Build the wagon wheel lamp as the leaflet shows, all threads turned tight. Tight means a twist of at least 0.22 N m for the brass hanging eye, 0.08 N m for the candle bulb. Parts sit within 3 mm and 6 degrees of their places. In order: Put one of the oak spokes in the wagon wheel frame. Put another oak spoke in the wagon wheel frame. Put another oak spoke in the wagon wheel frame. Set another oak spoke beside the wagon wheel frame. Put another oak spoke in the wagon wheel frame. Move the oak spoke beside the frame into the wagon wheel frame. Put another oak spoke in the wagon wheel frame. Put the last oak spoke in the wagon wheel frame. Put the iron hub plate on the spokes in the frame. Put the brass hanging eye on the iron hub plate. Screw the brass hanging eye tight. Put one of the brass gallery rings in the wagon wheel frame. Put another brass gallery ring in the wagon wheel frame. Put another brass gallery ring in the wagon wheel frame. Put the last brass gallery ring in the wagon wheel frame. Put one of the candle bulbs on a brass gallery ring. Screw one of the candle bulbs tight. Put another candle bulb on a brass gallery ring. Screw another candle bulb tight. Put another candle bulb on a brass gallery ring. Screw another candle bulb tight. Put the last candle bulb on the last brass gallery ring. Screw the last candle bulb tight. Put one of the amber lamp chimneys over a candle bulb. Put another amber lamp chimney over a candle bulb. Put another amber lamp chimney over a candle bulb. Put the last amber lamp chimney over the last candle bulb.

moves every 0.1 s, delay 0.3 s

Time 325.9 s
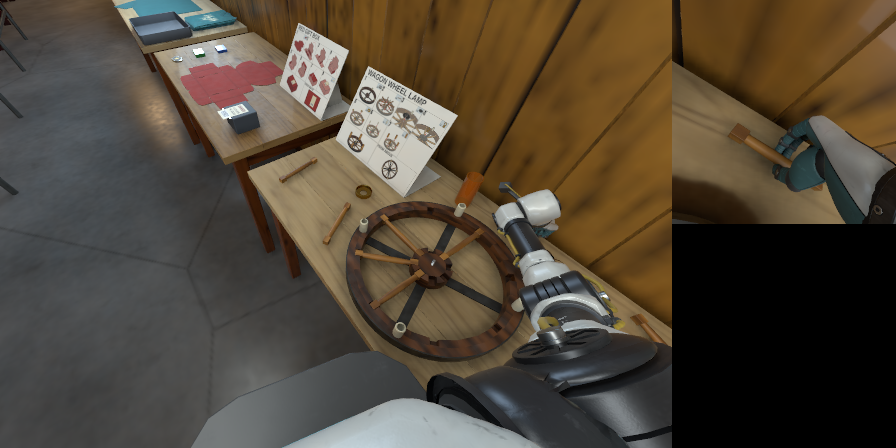C552 R649672371500600500588500547013t515533624i524561625m506561625r490540563l479539556e594606286

R457478482500497500500
R452479480500497501500r500501497l500501498
R450479479499497501500
R451480480499497501500
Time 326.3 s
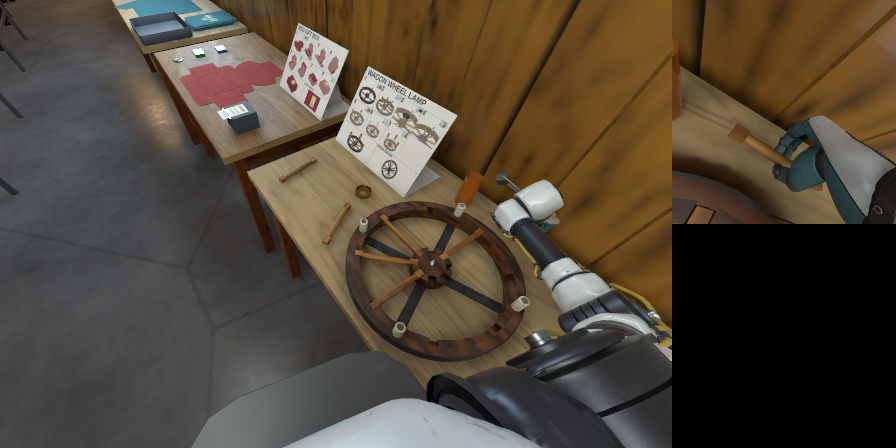C552 R639662368501600500587499549013t515533624i524561625m507561625r490540559l479540554e604603276

R453481481
R458483483500498501500r499501499l500501499
R467485487
R476489491
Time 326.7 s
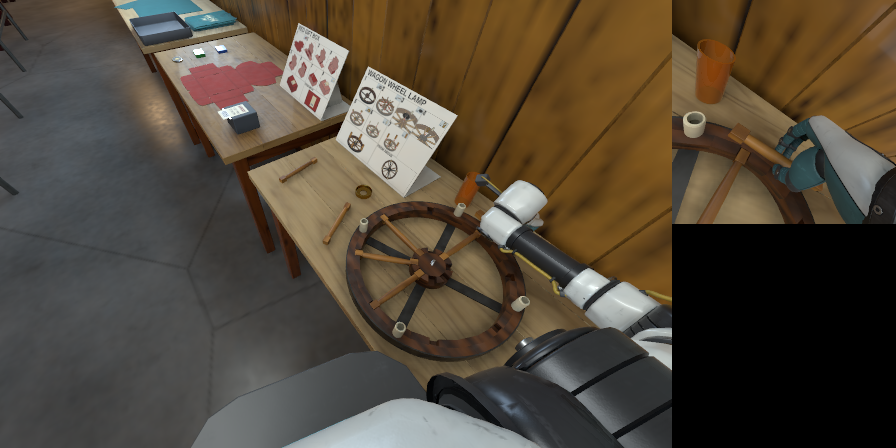C552 R618653359500600500585500552013t515533624i524561625m507561625r490541557l479540552e615593266

R487493496499499500500r500502499
R494497498
hold
R499499500
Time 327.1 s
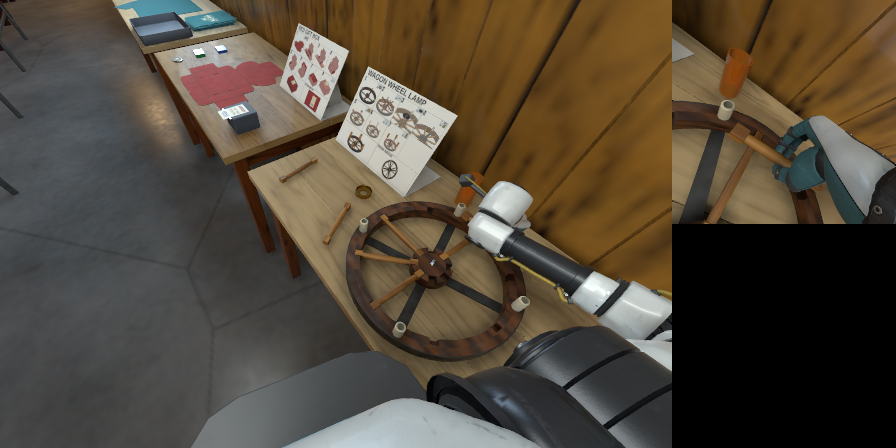C552 R608649355500600500584500554013t515533624i524561625m507561625r490542556l478541551e616591265

hold
B497501499
B492503498
B491504497
hold
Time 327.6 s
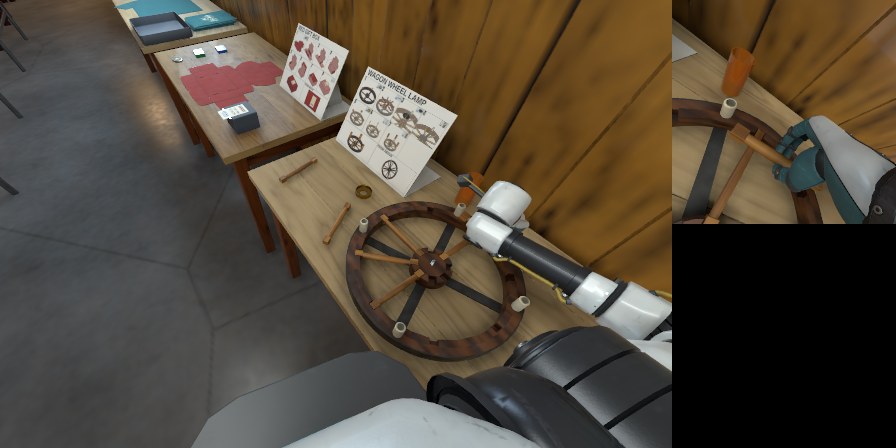C552 R608649355500600500584500554013t515533624i524561625m507561625r490543556l478541551e616591265

hold
hold
hold
hold
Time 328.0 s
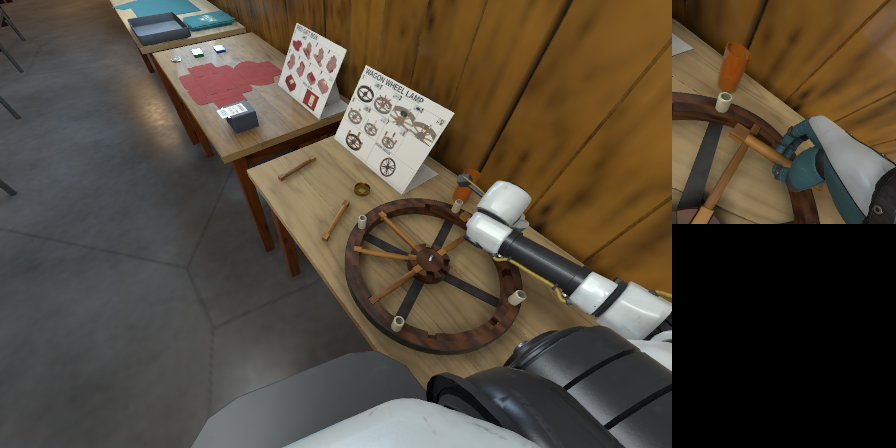C552 R608649355500600500584500554013t515533624i524561625m507561625r490543556l478541551e616591267

hold
hold
hold
hold
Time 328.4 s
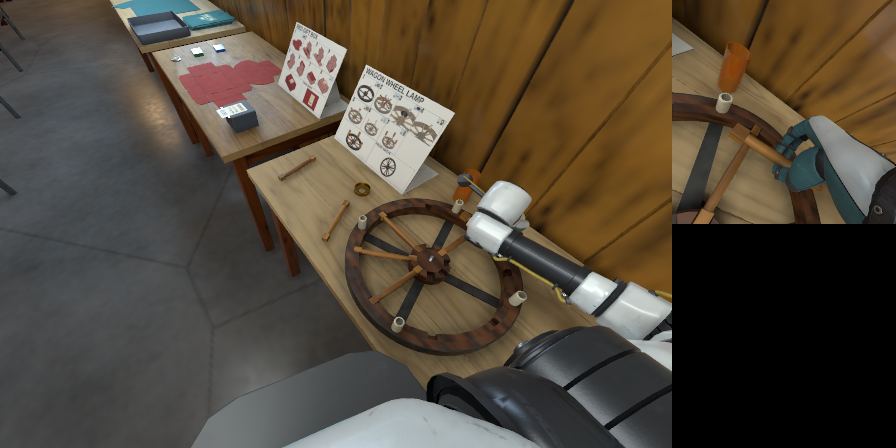C552 R608649354500600499584500554013t515533624i524561625m507561625r490543556l478541551e616591265

hold
R493502489
R487506477
R481510466500499500500
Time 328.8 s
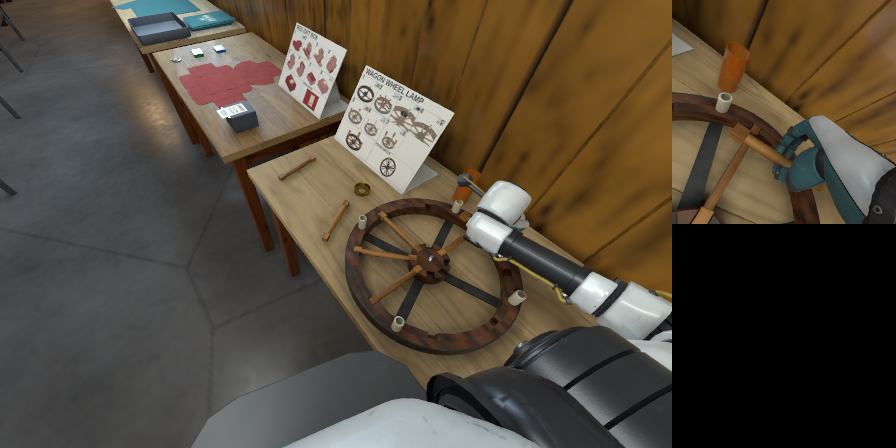C552 R608649355500600500584500554013t515533624i524561625m507561625r490543556l478541551e616591265

R478512460
R476513456
R476514456
R477514458500499501500
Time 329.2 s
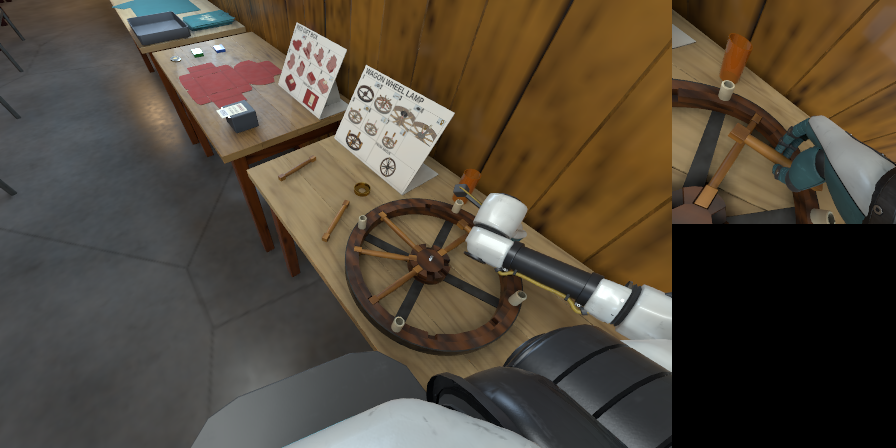C552 R603652345500600500584500555013t515533624i524561625m507561625r490543556l478541551e621582262

R478513461
R481510468
R485508477
R491504487
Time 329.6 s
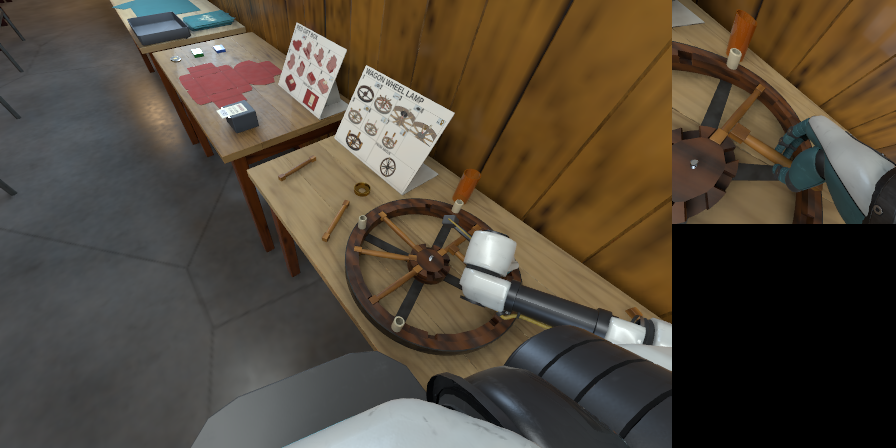C552 R595658330500600500583500555013t515533624i524561625m507561625r490543556l478541551e620587252

hold
hold
hold
hold
